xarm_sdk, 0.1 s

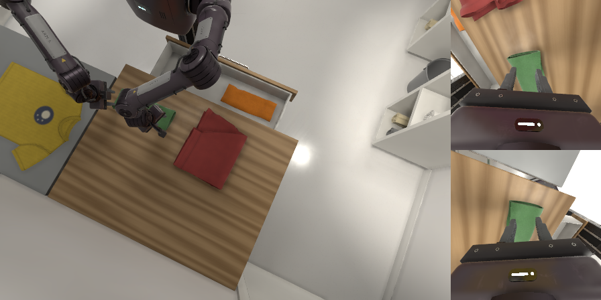R 449 -110 938, -30 1 -95, -89 -37 28, 41. L 450 123 938, -30 0 -95, 88 -39 -28, 40. Base. Camera 651 517 2011, -18 -8 -98, -41 91 0
right.set_servo_cartesian([448.7, -110.3, 938.3, 163.8, 6.7, -69.3])
right.set_gripper_position(315)
left.set_servo_cartesian([450.0, 123.3, 938.2, -163.7, 6.7, 68.1])
left.set_gripper_position(313)
base.move(0.0, 0.0, 0.0)

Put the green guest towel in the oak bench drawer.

right.set_servo_cartesian([444.8, -108.0, 938.8, 167.3, 7.3, -62.9])
right.set_gripper_position(338)
left.set_servo_cartesian([446.0, 121.2, 938.7, -167.3, 7.1, 61.7])
left.set_gripper_position(344)
